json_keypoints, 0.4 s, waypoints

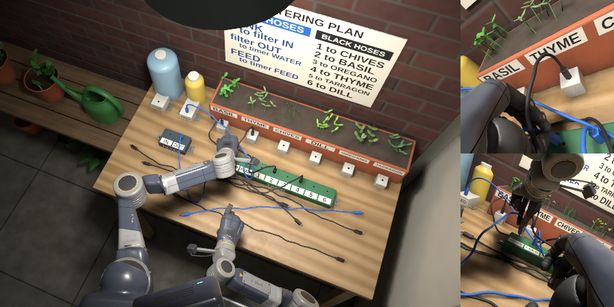R 406 77 963, 41 25 -87, 91 -1 42, 26, tips 16 18 106, 16 75 107, 7 44 74, -10 40 66, -22 39 60. L 665 143 937, 13 -2 -99, -94 -32 -12, 0, tips 16 -41 123, 24 -53 125, 6 -52 125, -10 -41 61, -22 -40 55. Base. Camera 41 -110 2372, 39 17 -91, 36 -93 -2
{"right": {"points": [356.1, 46.2, 1068.0, 384.9, 76.9, 953.3, 426.6, 76.3, 972.8], "thumb": [16.3, 18.4, 106.3], "index": [16.4, 75.2, 107.3], "middle": [6.5, 43.6, 73.7], "ring": [-10.0, 39.9, 65.8], "little": [-21.6, 39.5, 59.6]}, "left": {"points": [649.5, 145.3, 1056.1, 656.0, 140.2, 935.9, 674.8, 146.6, 938.3], "thumb": [15.6, -40.7, 123.0], "index": [24.0, -52.8, 125.1], "middle": [5.8, -52.0, 124.8], "ring": [-10.4, -41.3, 60.5], "little": [-21.6, -40.5, 55.0]}, "base": [0.0, 0.0, 0.000]}

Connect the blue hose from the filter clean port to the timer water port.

{"right": {"points": [356.1, 46.4, 1068.0, 384.8, 77.0, 953.2, 426.6, 76.4, 972.8], "thumb": [16.4, 18.4, 106.3], "index": [16.2, 76.0, 107.5], "middle": [6.5, 44.4, 73.1], "ring": [-10.0, 39.9, 65.9], "little": [-21.6, 38.8, 59.8]}, "left": {"points": [648.6, 144.8, 1052.8, 655.1, 139.7, 932.7, 673.9, 146.1, 935.1], "thumb": [15.8, -41.0, 123.1], "index": [22.8, -50.7, 124.6], "middle": [5.8, -51.1, 123.8], "ring": [-10.5, -41.3, 60.6], "little": [-21.1, -40.5, 55.0]}, "base": [0.0, 0.1, 0.000]}
